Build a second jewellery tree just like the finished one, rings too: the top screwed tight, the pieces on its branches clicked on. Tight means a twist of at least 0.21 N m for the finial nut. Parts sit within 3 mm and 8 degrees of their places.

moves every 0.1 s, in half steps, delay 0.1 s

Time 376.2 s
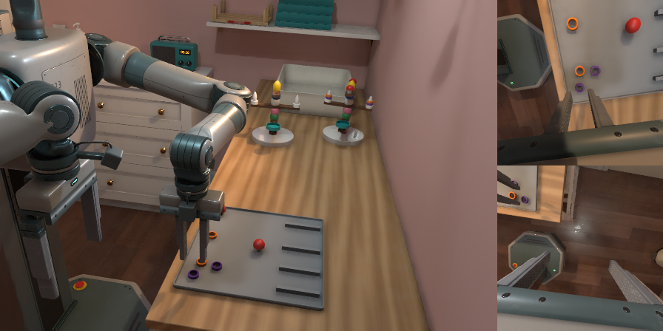C528 R436622382500600500484500401128e374573328 L479661434500600501599500483034e495596517

hold
L498512502
L496528503498500500500
L497550505
L497562505
L498560502
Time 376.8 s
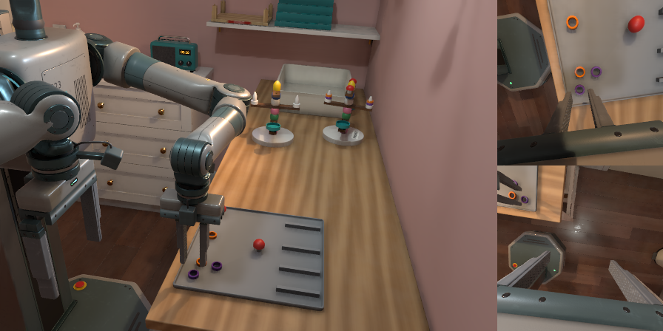C528 R436622382500600500484500401128e374573328 L479665434500600500599500483034e495598518

L498546502
L498526500
hold
L498502502
L496500503500500500475
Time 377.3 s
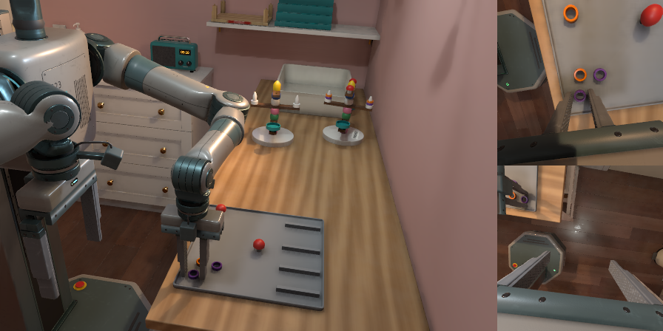C528 R436622382500600500484500401128e374573328 L479674434500600500599500483034e494604518

hold
L498498502
hold
L498494502
L500480510
L504460524
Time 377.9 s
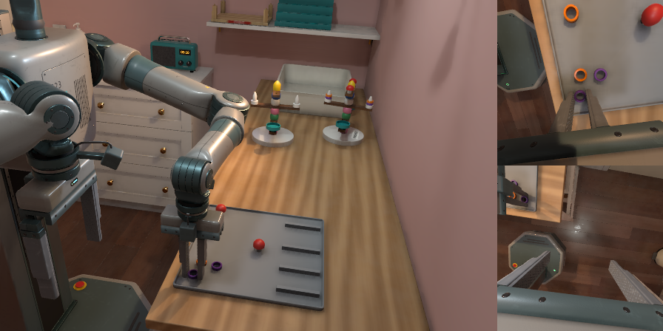C528 R436622382500600500484500401128e374573328 L479674434500600500599500483024e494603518

L509440551
L514430581
L518430606
L520436620
L521442626
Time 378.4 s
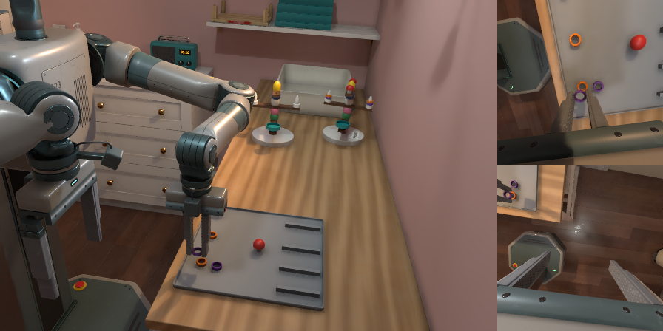C528 R436622382500600500484500401128e374573328 L482662448501600499599499483024e499596534

L522448628
L522450630
L522454632
L523456634
L523458634
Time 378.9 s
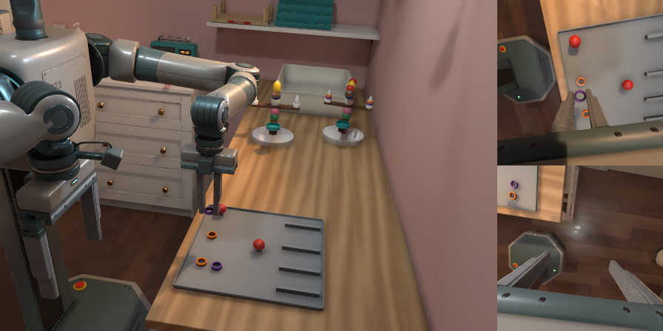C528 R436622382500600500484500401128e374573328 L486651475500600499599499483024e502590561

L523462634
L523462634
L523464634
L523464634
L523466634
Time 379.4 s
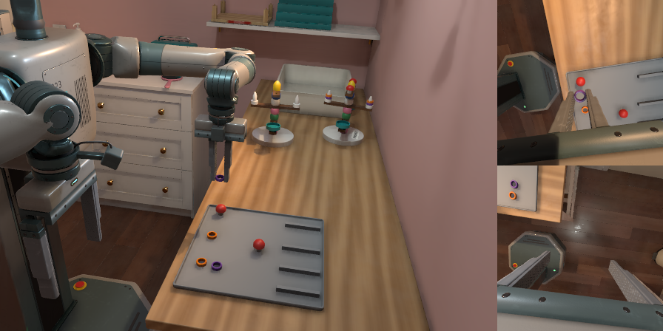C528 R436622382500600500484500401128e374573328 L492643503500600499599500483024e496585590

L523468636
L523468636
L523470636
L523470634e426480612
L523470634e421482607
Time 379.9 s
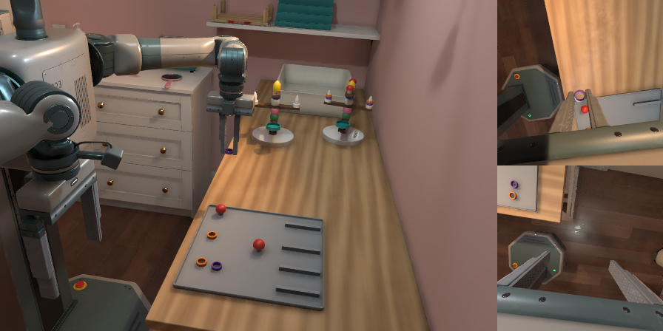C528 R436622382500600500484500401128e374573328 L497637531500600499599500483024e482582617

L523472636e416480601
L521472636
L523474636
L523474634
L523476634
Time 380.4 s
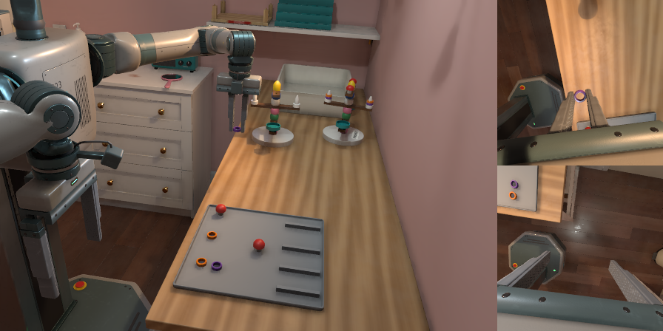C528 R436622383500600500484500401128e374573328 L502631559500600499599500483024e464579636

L523476636
L523478636
L523478636
L523478636
L523480636e440490530
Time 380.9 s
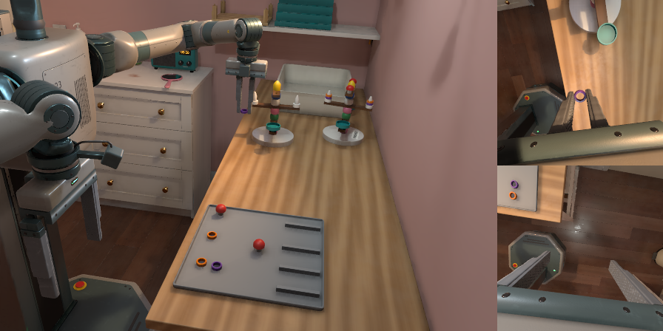C528 R436622383500600500484500401128e374573328 L507626588500600499599500483024e447578648

L523482636
L523484636
L523486636
L523488636
L522494632
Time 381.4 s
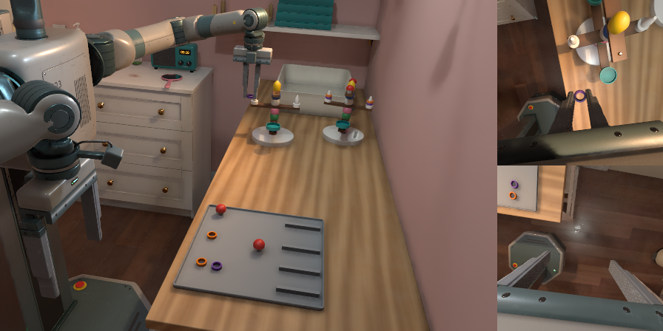C528 R436622383500600500484500401128e374573328 L512623616500600499599500483024e437577652

L521500626
L517508601
L512514571
L506512537
hold
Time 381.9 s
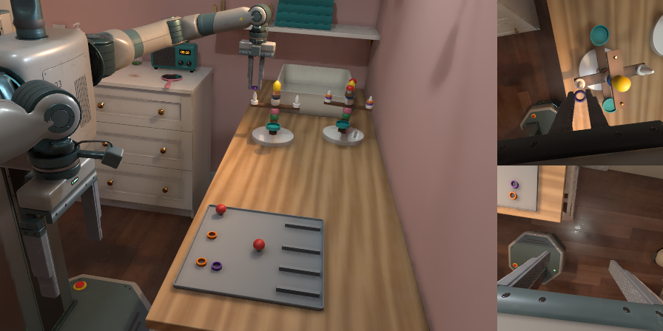C528 R436622383500600500484500401128e374573328 L516624639500600499599500483024e435577653

hold
hold
hold
hold
L497498496
hold
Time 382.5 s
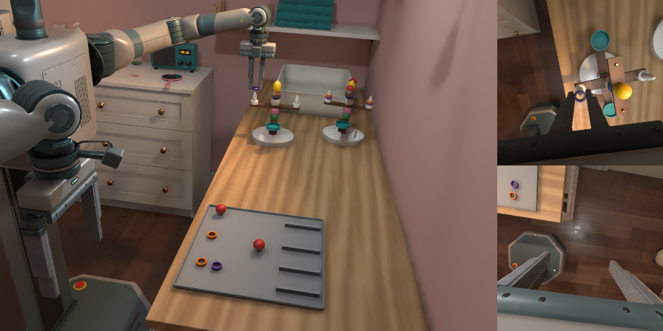C528 R436622383500600500484500401128e374573328 L516625640500600500599500483024e435577653

hold
hold
L498498498
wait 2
L498508498
L498518498
L498526498
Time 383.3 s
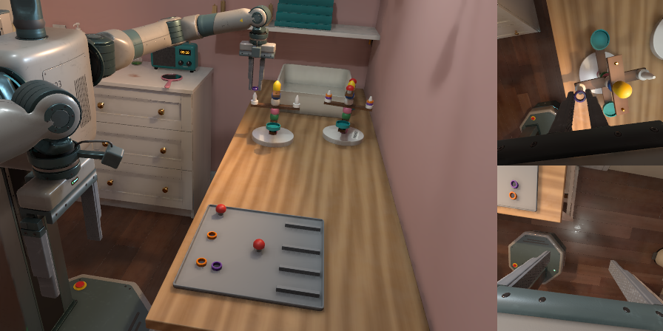C528 R436622383500600500484500401128e374573328 L516626639500600500599500483024e435578654

L500528500
L498530500
L498532500
L498530500
L498526498
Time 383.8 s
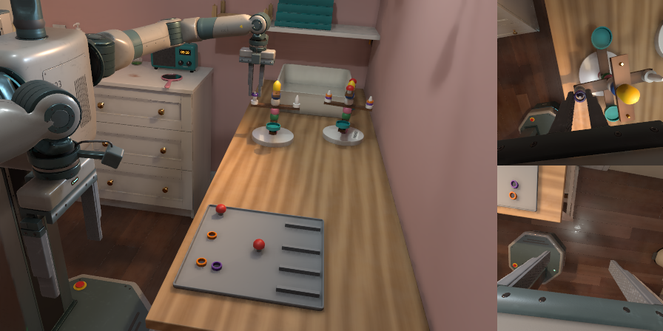C528 R436622383500600500484500401128e374573328 L516633639500600500599500483024e434579654

L498518498
hold
hold
hold
L498498500500500498515
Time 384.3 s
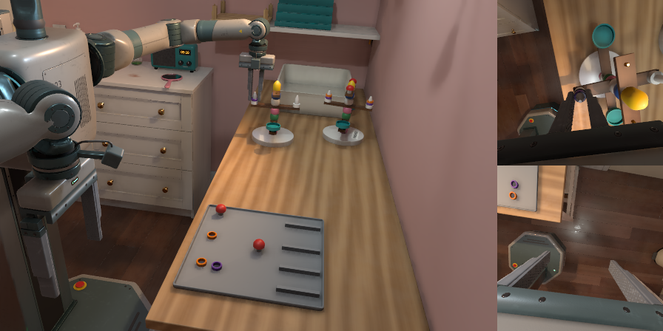C528 R436622383500600500484500401128e374573328 L516636639500600500599500483024e433579654

L498498500500500500510
hold
hold
L499496496
L497494480500504498500
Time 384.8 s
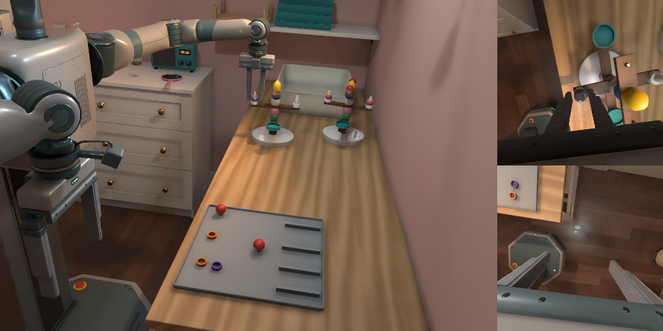C528 R436622383500600500484500401128e374573328 L516636639500600500599500483034e433579654

L491490461500506498500
L486492427500510500500
L479498398500514500500
L477504376500516500500e523498492
L473508367498518500503e527500491
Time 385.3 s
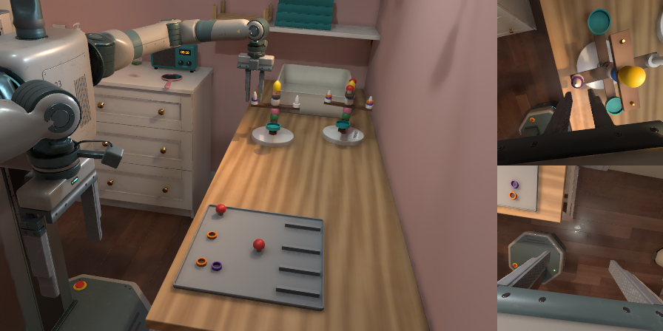C528 R436622383500600500484500401128e374573328 L514635627500600500597500477034e435579654

L473510363498518500500e536500486
L473514363498518500500
L473514363498518500500
L473514363498518500500
L473516363498520502500
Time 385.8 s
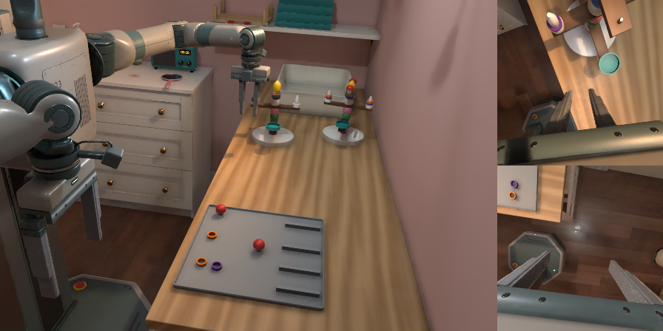C528 R436622383500600500484500401128e374573328 L509638598501600500593499464037e444580650

L473516363498520502500
L475518364498518500500e579512450
L475518364498518500500e584506443
L473518365498518500500e586512435
L473518365498518500500e591514424
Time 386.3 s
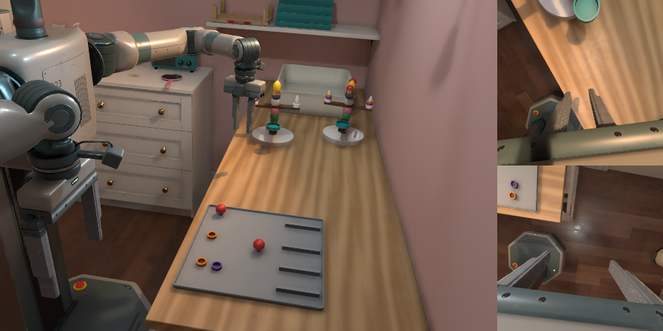C528 R436622383500600500484500401128e374573328 L504642569500600500588500452037e460583639

L473516365498518500500e591518416
L473520365498518500500e590518410
L473520365500518500500e591518402
L473520365500518500500
L473520367498518500500
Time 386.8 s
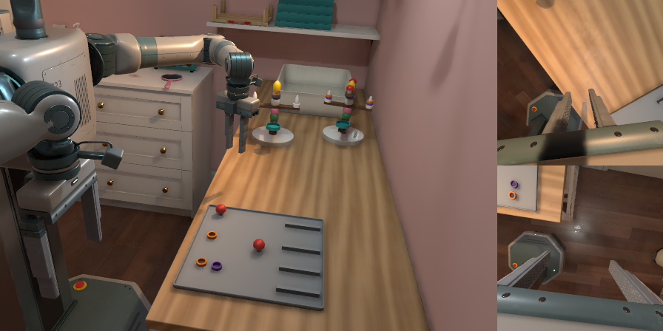C528 R436622382500600500484500401128e374573328 L499646540500600500581500441037e480586620

L473520367498520500500
L473522367498520500500
L475522366498518500500
L473522367498518500500
L473524367498518498500
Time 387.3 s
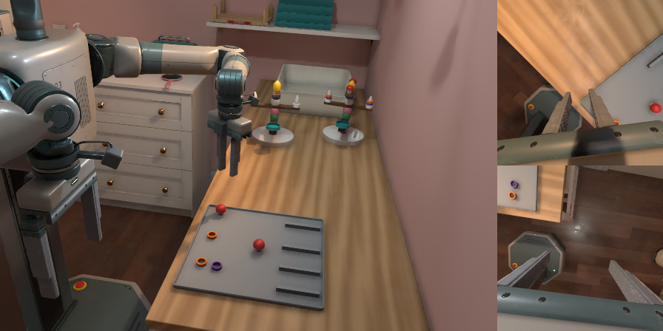C528 R436622382500600500484500401128e374573328 L494651512499600500572501430037e494591593

L473524367498518498500
L474526369498518498500e530518363
L476526370498518500500e522514366
L477526378500518500500
L479526402498514500500
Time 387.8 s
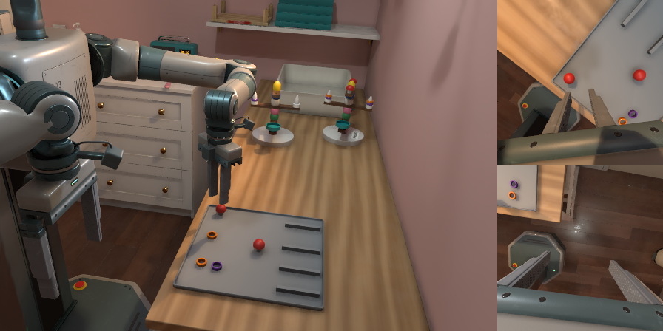C528 R436622382500600500484500401128e374573328 L489657483499600500562501421037e501595565

L484522430498510498500
L492514463
hold
hold
hold
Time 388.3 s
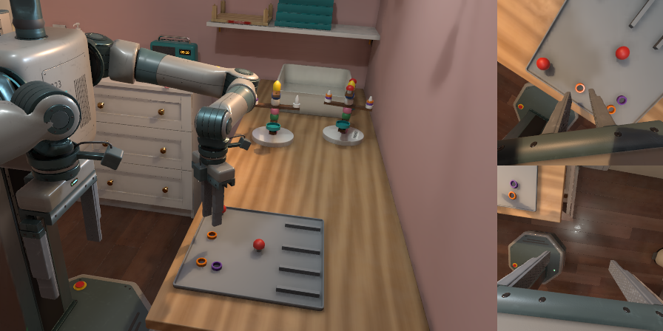C528 R436622382500600500484500401128e374573328 L487660471500600500557500418037e501597555

hold
hold
hold
L499498504
hold
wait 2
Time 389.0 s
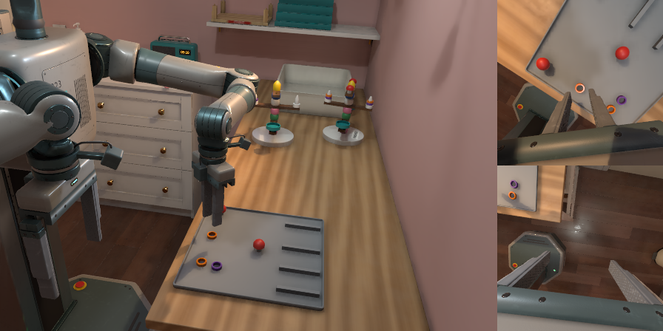C528 R436622382500600500484500401128e374573328 L487660472500600500557500418037e501597556

L499506504500510500500
L499518504500520500500
L499542504502524500500
L500562502500518500500
L498568502500510500500
L498558502
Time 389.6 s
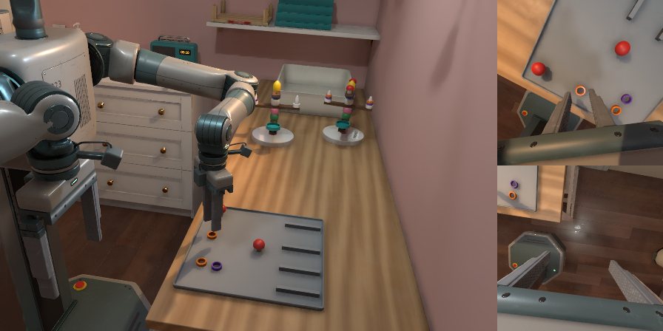C528 R436622382500600500484500401128e374573328 L487668472500600500547500412037e500602556

L498534502
hold
hold
L498500502500500498472
hold
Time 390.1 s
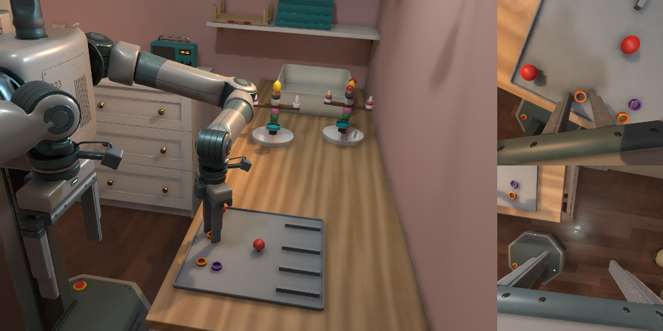C528 R436622382500600500484500401128e374573328 L487674472500600500546500411037e499604556

hold
hold
L499494504
L500482514
L505464532
